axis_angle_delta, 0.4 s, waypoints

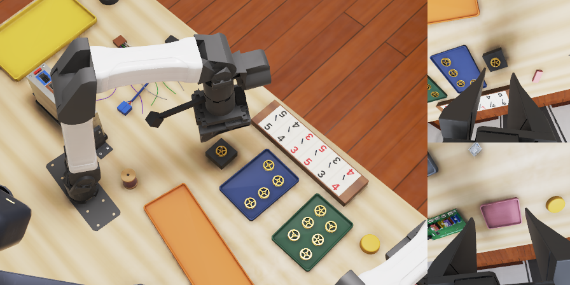R 399 -297 915, -3 -4 -100, -1 100 -4, 75. L 307 194 930, 4 -1 -100, 43 90 1, 38. Camera -85 -393 2191, 28 38 -88, 79 -62 -2

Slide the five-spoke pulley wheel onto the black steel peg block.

done
